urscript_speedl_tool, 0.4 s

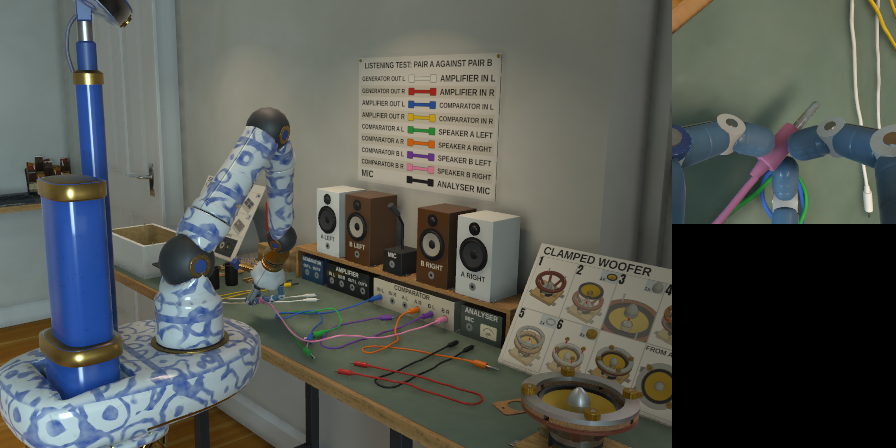R -211 583 1829, -30 80 51, 54 -30 79, 12, tips 0 -16 133, 10 6 132, -12 8 133. Base. Camera 642, 0 20 98, 100 0 0

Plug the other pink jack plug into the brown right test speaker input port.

speedl(in_tool([-0.024, 0.085, -0.198, -0.24, -0.11, 0.36]), a=5)
rq_move(255)
set_thumb([0.000, 0.003, -0.002])
set_index([-0.003, -0.001, -0.002])
set_middle([0.004, -0.004, -0.003])
set_base([0.000, 0.000, 0.000])
